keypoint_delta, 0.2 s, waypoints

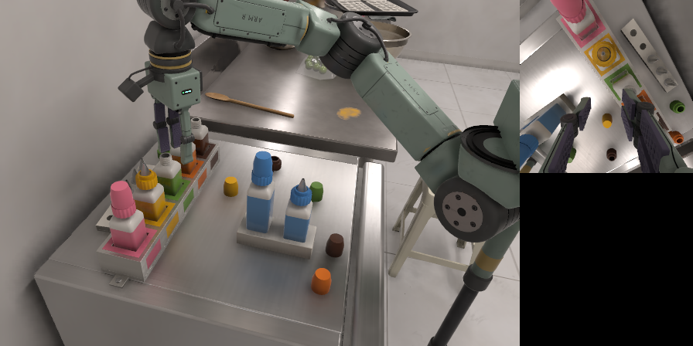R -128 374 589, -1 100 0, -65 0 76, 44. Base. Camera 538, 3 58 81, 100 -5 0

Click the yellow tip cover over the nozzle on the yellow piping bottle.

R538506536507499503498501495 B500500500
